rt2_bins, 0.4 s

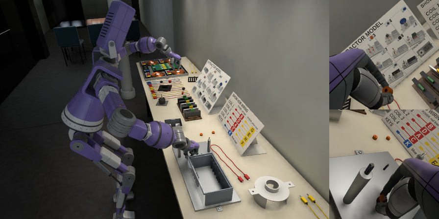R 452 -374 27, 0 3 -100, 83 56 2, 4, tips 15 34 124, 16 61 125, 7 45 62, -10 43 56. L 540 323 272, 0 0 -100, -99 15 0, 4, tips 16 -33 124, 17 -59 126, 6 -45 63, -10 -43 56. Base. Camera 198 -1318 883, 12 86 -49, 98 -17 -6

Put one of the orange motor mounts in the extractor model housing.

0 128 128 128 128 128 128 234 126 118 130 126 138 131 128 128 128 128 128 128 128 128 128 128 128 128 255 128 128 128 128 128 128 128 128 128 128 128 128 128 128 128
